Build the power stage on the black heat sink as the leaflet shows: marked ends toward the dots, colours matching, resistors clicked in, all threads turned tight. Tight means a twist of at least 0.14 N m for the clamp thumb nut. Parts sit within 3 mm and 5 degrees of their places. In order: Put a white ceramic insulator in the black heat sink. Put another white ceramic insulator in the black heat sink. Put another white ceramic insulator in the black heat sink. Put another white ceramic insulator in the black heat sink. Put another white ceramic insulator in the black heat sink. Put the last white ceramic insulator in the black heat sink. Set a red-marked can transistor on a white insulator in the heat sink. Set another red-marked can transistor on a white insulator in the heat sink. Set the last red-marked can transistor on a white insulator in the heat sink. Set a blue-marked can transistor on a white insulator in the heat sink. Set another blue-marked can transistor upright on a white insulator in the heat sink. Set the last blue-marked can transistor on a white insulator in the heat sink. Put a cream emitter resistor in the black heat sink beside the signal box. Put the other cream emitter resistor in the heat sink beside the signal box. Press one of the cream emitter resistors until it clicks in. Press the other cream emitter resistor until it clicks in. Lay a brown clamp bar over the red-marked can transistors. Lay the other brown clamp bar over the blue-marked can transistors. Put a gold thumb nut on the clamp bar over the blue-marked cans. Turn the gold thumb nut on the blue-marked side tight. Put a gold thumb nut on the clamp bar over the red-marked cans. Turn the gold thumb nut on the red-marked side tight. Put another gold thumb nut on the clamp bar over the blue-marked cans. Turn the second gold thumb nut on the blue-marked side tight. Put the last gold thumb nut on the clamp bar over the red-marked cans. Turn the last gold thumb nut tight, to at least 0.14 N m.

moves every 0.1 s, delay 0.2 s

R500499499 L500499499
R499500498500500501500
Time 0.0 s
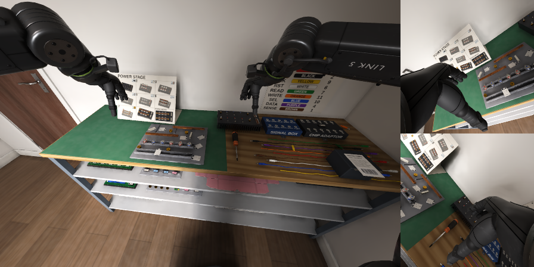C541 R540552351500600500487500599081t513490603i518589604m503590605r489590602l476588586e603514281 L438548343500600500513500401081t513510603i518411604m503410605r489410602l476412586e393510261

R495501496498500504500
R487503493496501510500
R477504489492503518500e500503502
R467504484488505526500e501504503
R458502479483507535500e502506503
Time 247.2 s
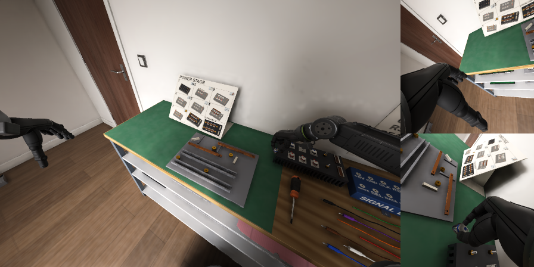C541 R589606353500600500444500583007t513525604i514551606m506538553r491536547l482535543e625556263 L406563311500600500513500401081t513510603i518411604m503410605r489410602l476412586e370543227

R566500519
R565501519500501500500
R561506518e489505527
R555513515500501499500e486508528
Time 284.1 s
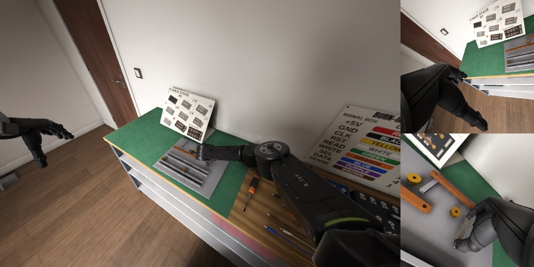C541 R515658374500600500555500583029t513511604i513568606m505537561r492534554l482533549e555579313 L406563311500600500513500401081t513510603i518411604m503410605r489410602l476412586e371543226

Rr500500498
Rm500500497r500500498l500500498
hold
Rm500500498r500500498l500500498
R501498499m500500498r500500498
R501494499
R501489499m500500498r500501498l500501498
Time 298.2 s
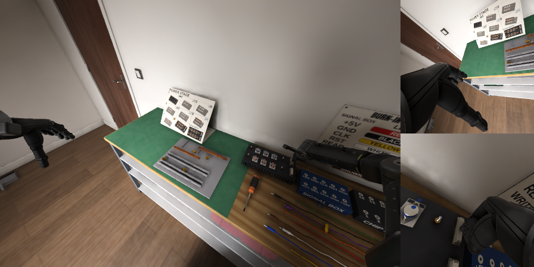C540 R630646367500600502572499570000t518536568i515537604m505537563r491533556l481532550e614563287 L406564312500600500513500401081t513510603i518411604m503410605r489410602l476412586e372543228

Ri498509503
hold
Ri498510503
hold
Ri498511503
hold
R501516498i498512503
R500512498
R499508499i498512503
R500503500i498512503
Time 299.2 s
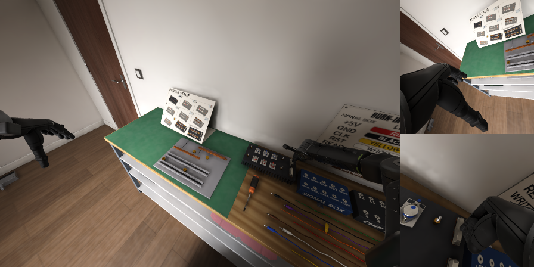C540 R630646367500600502572499570000t518537567i515539604m505537563r491533556l481532550e614563286 L406563312500600500513500401081t513510603i518411604m503410605r489410602l476412586e372543229

R500499499i498512503
R499493497
R497489493
R491489483i499504501
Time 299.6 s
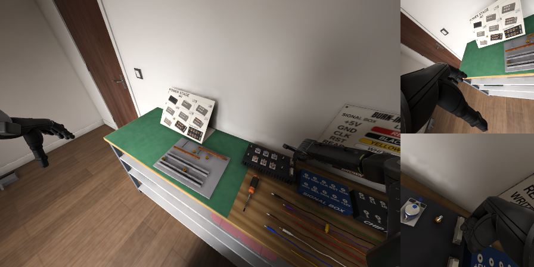C540 R629645365500600500572500570000t518537567i514543605m505537563r491533556l481532550e614562284 L406563311500600500513500401081t513510603i518411604m503410605r489410602l476412586e371543227

R485493471i501495499
R480496465i501493499
R480498465i501493498
R483500472i501494498
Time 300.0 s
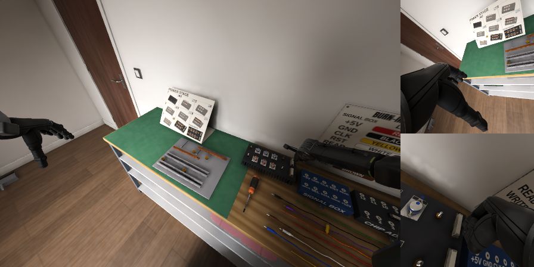C541 R625643359500600500571500570000t518537567i513548607m505537563r491533556l481532550e619559276 L406563311500600500513500401081t513510603i518411604m503410605r489410602l476412586e370543226

R488501479
R492500486i500501500
R495500491i500501501
hold
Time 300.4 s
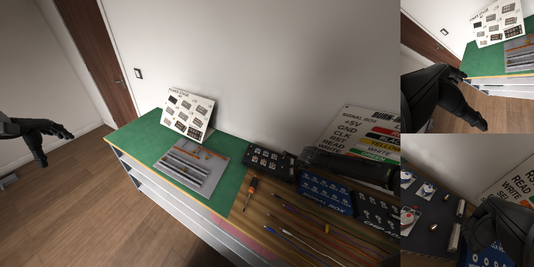C540 R620643350500600500571500570000t518537568i515538604m505537563r491533556l481532550e621559271 L406563311500600500513500401081t513510603i518411604m503410605r489410602l476412586e370543227

R499500497
Ri500501500
hold
hold
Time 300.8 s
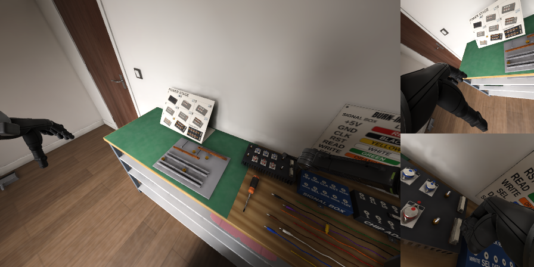C541 R619643349500600500572500570000t518537567i515539604m505537563r491533556l481532550e622559270 L406563311500600500513500401081t513510603i518411604m503410605r489410602l476412586e370543227

Ri500499500
hold
R501502500i500499500
R502505501i500501500
R502507501
